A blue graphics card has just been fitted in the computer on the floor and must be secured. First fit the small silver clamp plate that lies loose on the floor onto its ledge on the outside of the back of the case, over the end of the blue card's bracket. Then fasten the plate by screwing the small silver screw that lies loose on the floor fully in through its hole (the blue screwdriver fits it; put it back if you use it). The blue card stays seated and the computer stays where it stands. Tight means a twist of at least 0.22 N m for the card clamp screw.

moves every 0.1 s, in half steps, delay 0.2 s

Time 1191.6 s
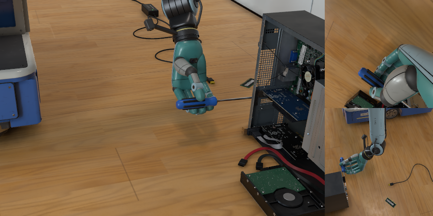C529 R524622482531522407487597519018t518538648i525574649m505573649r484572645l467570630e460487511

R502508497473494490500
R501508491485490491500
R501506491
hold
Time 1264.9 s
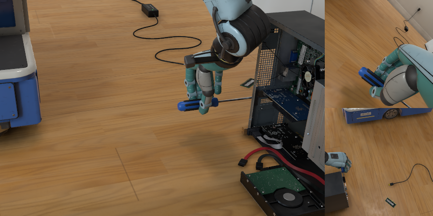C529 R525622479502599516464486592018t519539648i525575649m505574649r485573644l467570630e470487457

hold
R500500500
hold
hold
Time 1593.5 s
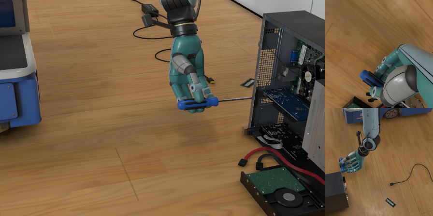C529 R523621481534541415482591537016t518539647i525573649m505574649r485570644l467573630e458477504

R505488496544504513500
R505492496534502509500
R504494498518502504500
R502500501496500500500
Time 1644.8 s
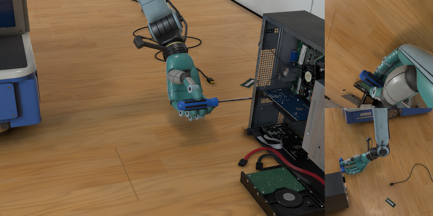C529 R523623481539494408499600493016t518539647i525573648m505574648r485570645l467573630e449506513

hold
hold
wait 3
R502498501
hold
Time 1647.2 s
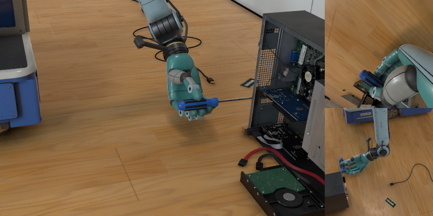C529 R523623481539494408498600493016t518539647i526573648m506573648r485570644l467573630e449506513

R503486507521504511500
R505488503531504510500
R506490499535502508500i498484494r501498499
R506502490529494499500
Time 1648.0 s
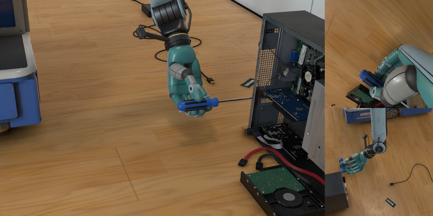C529 R524623480541512410495599511016t518539647i524573648m506574648r485570644l467573630e455491511

R503504502468500487500
R503490511473506498500
R502478520483512508500
R502474520501512514500
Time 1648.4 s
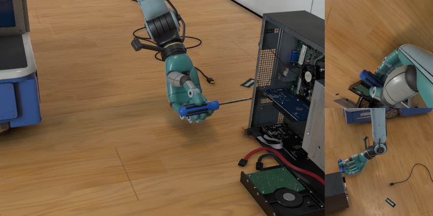C529 R524624479542497409501600497016t518539647i524573648m506573648r485570644l467573630e450503512

R502478515517510515500
R505482508528506512500
R504486500533502511500
R506490490526494507500i500485495r500499500
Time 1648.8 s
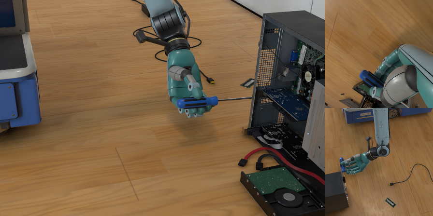C529 R523622482537503407493600500016t518539647i524573648m506574648r485570644l467573630e453498514

R507494481515486502500
R506500483498486496500
R506504487482490491500
R505506496471496489500
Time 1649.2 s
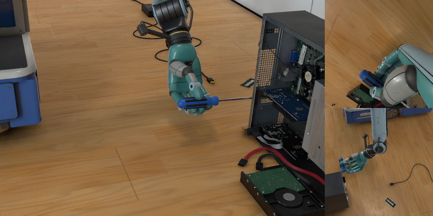C529 R524621480541513410490599510016t518539647i525573649m506574649r485570644l467573630e457489512

R504506500468498487500e451598507
R502508508475502487500e454590507
R502510513487506487500
R502506513495506490500
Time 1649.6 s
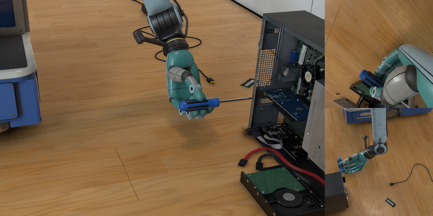C529 R524622479543498410495600495016t518539647i525573649m506574649r485570644l467573630e451501512

hold
hold
hold
R503498502
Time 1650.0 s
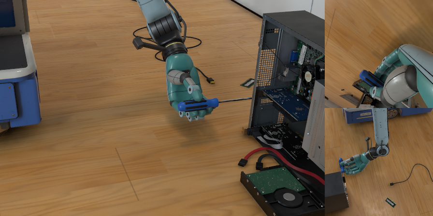C529 R523623480540494409499600493016t518539647i525573649m506574649r485570644l467573630e448506513

hold
R503500502
R504504500501498494500
R506510499505498491500
R505508496513496494500
R507502497523498500500
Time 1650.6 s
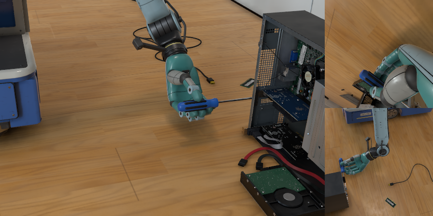C529 R523623481541494409500600493016t518539647i525573649m506574649r485570644l467573630e448507513

R506494499532498506500
R506488499534498509500
R505480496524496515500
R505474491511494516500
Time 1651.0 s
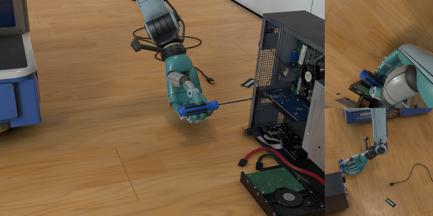C529 R524625480542504409500600505016t519539647i525573649m506574649r485570644l467573630e452497511

R505480491494494510500
R506490494480496502500
R506500499469498493500
R505504503467500489500
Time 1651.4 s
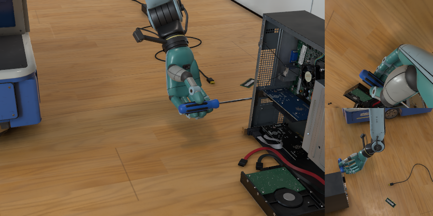C529 R524622479544512411493599510016t518539647i525573649m506574649r485570644l467573630e455491511

R504504509474506489500
R501504517485510491500
hold
R503500511
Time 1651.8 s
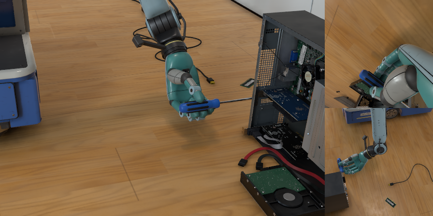C529 R524623479543496410497600495016t518539647i525573649m506574649r485570644l467573630e449504512

R503498507499502497500
hold
R503498502
hold
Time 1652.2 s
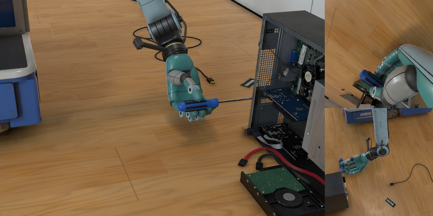C529 R523623481540494409499600493016t518539647i525573649m506574649r485570644l467573630e448506513

hold
R498498499
R492498498
hold
hold
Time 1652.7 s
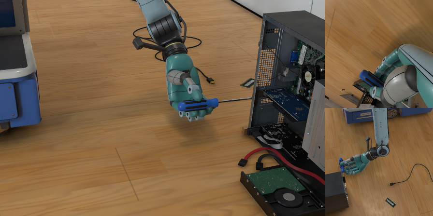C529 R523623481540494409499600493016t518539647i525573649m506574649r485570644l467573630e448506513

hold
hold
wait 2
R500496500514500504500
R500494500528500508500
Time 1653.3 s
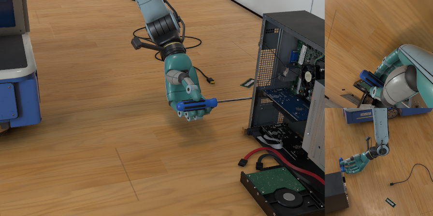C529 R523623480540494409499600493016t518539647i525573649m506574649r485570644l467573630e448505513

R500488500539500512500
R499488497545502514500
R499488497547502515500
R499488497547502515500
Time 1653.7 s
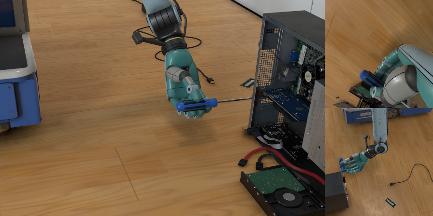C529 R522623480541510409494599509016t518539647i525573649m506574649r485570644l467573630e454492512

R500488496547502515500
R500488496547502515500
R501488494547502515500
R500488496549500516500
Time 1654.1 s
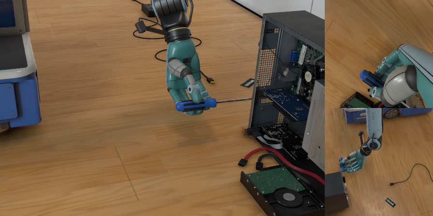C529 R522622480538535415487594533016t518539647i525573649m506574649r485570644l467573630e461477507

R501490494549500516500t502522492i499484494
R503490495547500515500
R504490493545502514500
R504492493542502512500
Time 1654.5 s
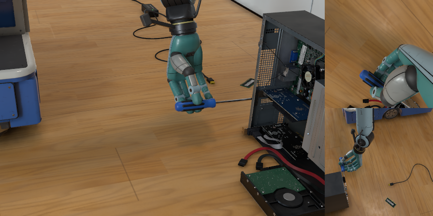C529 R522622480535558426479581554016t518539647i525573649m506574649r485570644l467573630e469465499

R504492493534502509500
R504494493523502505500
hold
hold
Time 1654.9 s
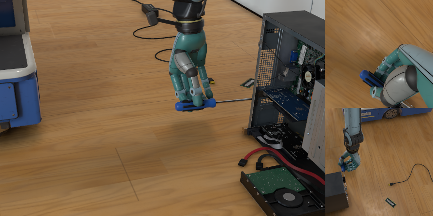C529 R522622480530573439475568569016t518539647i525573649m506574649r485570644l467573630e478457491

hold
hold
hold
hold
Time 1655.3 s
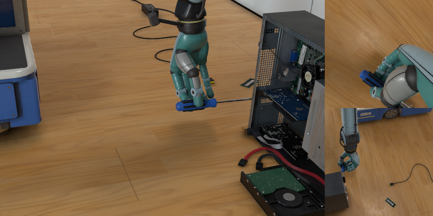C529 R522622480530574440475566571016t518539647i525573649m506574649r485570644l467573630e479457490

R503500499501498498500
hold
hold
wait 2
R502498501
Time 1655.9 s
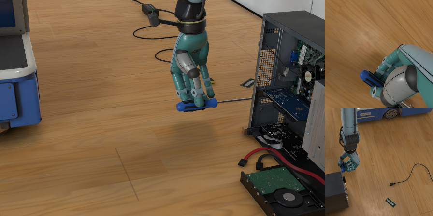C529 R523622480531574441475566571016t518539647i525573649m506574649r485570644l467573630e479457490

R504498500
hold
hold
R500500500
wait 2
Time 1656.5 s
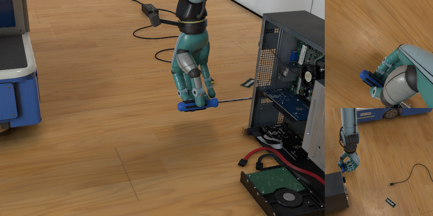C529 R523622480531574441475566571016t518539647i525573649m506574649r485570644l467573630e479457490

hold
R501498498498500499500
R503498499
R506498501
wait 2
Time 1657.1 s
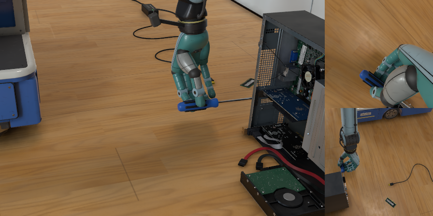C529 R523622480531574440476567570016t518539647i525573649m506574649r485570644l467573630e478457490

R506498501500500500500
hold
hold
hold
hold
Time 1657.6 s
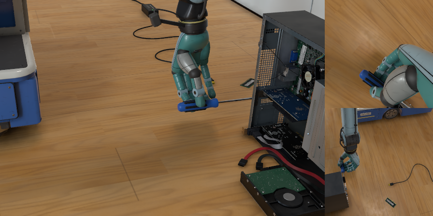C529 R524622480531574440475567570016t518539647i525573649m506574649r485570644l467573630e479457490

hold
Re491502499
Re482506498
Re473510498
Re469512497
Re467514496
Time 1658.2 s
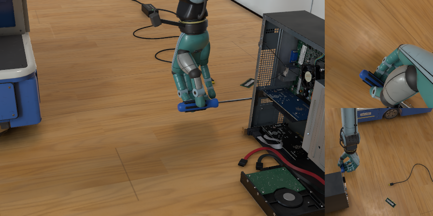C529 R524622480531574440475567570016t518539647i525573649m506574649r485570644l467573630e477458490

Re463516496
Re461518495
Re458520495
Re455522496
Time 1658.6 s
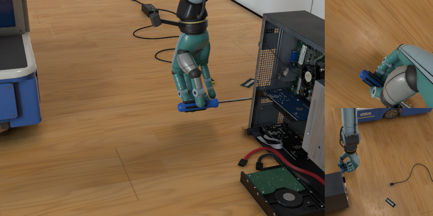C529 R524622480531574440475567570016t519539647i525573649m506574649r485570644l467573630e471460489

Re454526495
Re451528496
Re449530495
R506498499501498498500e456526492
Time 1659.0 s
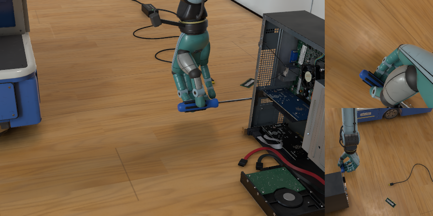C529 R524622480531574440475567570016t519539647i525573649m506574649r485570644l467573630e464464488

R505500491502492497500e470516488
R506500487508490498500
R506498487520492503500
R507496488532496508500
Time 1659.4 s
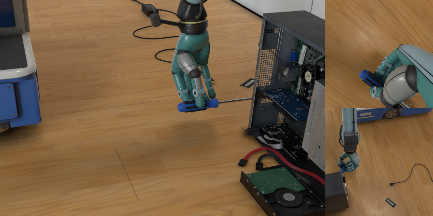C529 R524622480532574441474567570016t519539647i525573649m506574649r485570644l467573630e459467487

R508494491539498512500
R506496499537504509500
R503502511528510501500
R500508519510514495500
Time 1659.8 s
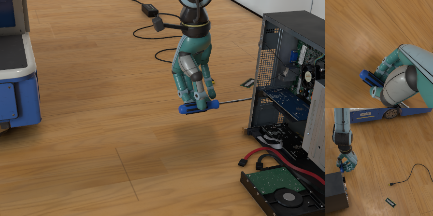C529 R524622478530583454470554578016t518539647i525573649m506574649r485570644l467573630e461467479

R499508516487512490500
R500506512472508488500
R501504510465504488500
R504500509467502489500
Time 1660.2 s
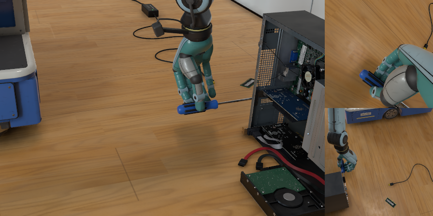C529 R523623480529585455475551582016t519539647i525573649m506574649r485570644l467573630e461467481

R505492508474498496500
R505486503483496504500
hold
R506490499
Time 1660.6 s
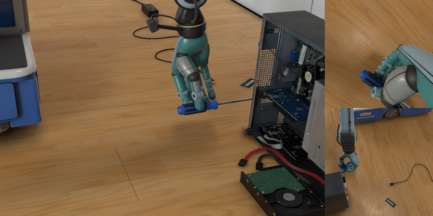C529 R523623481532575442478565573016t518539647i525573649m506574649r485570644l467573630e462465488

R504494500
hold
hold
hold
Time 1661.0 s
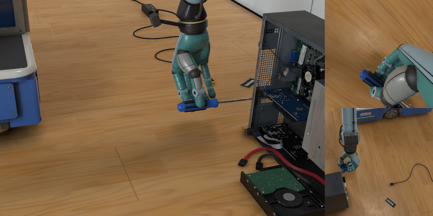C529 R524622480530575441476566571016t519539647i525573649m506574649r485570644l467573630e462465488

R505490503498502503500
R506484506499506509500
R506482506509506512500
R506486501523504512500
R505490496535504512500
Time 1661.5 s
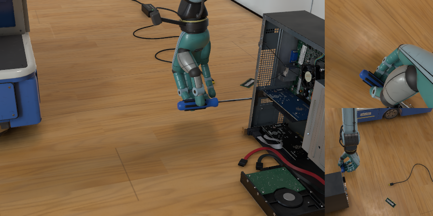C529 R523621481528575440475566571016t518539647i525573649m506574649r485570644l467573630e463464488

R507494493541502509500m500494497r500499500
R507506488536496499500
R506520483525490487500
R504522486501490479500
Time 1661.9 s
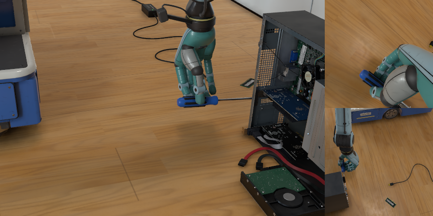C529 R523620481521585452472552581016t518539647i525573649m506574648r485570644l467573630e465464481

R502516492481494481500
R502508501468498483500
R501504506466500486500
R503496511469502493500
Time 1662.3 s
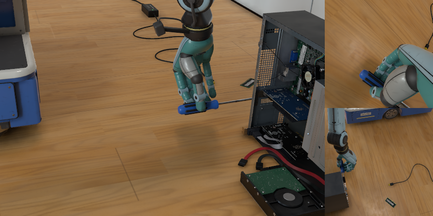C529 R524623479530584455473553580016t518539647i525573649m506574648r485570645l467573630e464464481

R503482518476508504500
R505472519489510514500
R504474512508510517500
R505480503524506517500
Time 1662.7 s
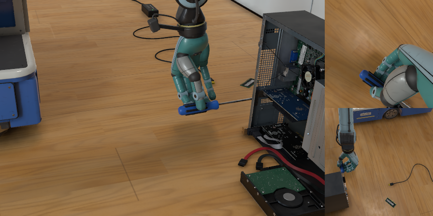C529 R524622480531575442475565572016t518539647i525573649m505574648r485571645l467573630e465463488

R507488497538504514500
R506496499540504508500
R503510502531504496500
R500518504513504487500
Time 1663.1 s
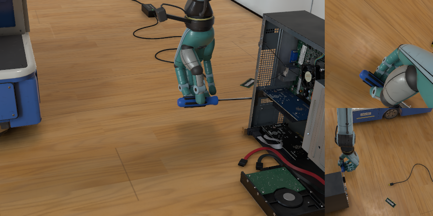C529 R523620481523582448473557577016t518539647i525573649m505574648r485571645l467573630e468461484

R500518504491504485500
R501510506474502484500e499498539
R500506507466502486500e502498553
R502502508465500488500e494504555
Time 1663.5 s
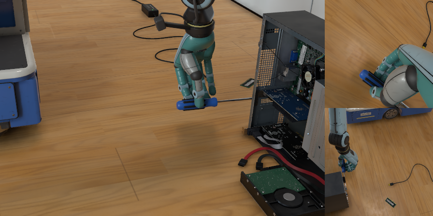C529 R523622481525585454477551583016t519539647i525573649m506574648r485570645l467573630e467463482

R503498502474496493500
R506492494484490499500
hold
R506492494
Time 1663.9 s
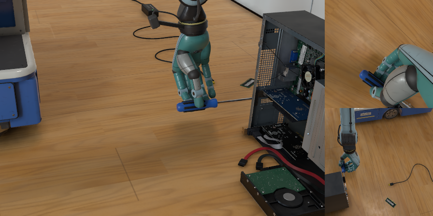C529 R523622481529576442479565573016t518539647i525573649m506574648r485571645l467573630e466463488

hold
hold
hold
R506492494498496503500m500494498r500497499
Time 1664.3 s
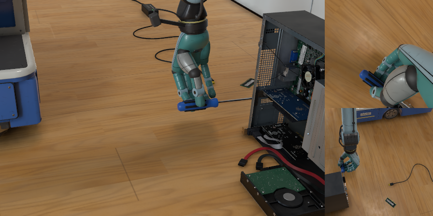C529 R524622480531575441476566571016t518539647i525573649m506574648r485571645l467573630e466462488

R508488491498492508500
R508486486510494511500
R507488488522496514500
R506490490535500515500
R506496494539502512500
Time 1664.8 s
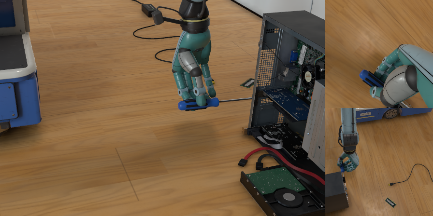C529 R524620479529577443471564571016t518539647i525573649m505574649r485570644l467573630e468461486

R503506507535508500500
R499518516523516489500
R498518518501514484500
R499514513480510483500
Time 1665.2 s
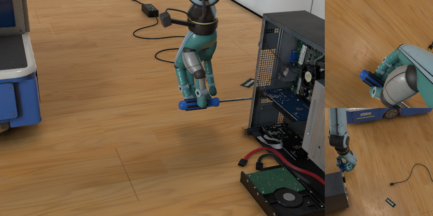C529 R524621479524587457469549582016t519539647i525573649m505574648r485570644l467573630e468462479

R501508510471506487500
R501504510468504487500
R502500508470500491500
R506488499477492500500
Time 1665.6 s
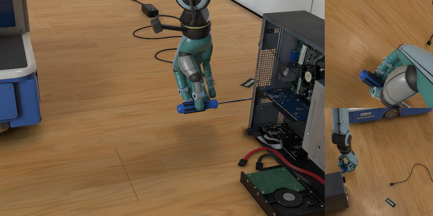C529 R523623481528581449478557579016t518539647i525573649m505574648r485570644l467573630e469461485

R508478486486486510500
R509476482502486515500
R509480485520492517500
R507488488533498515500
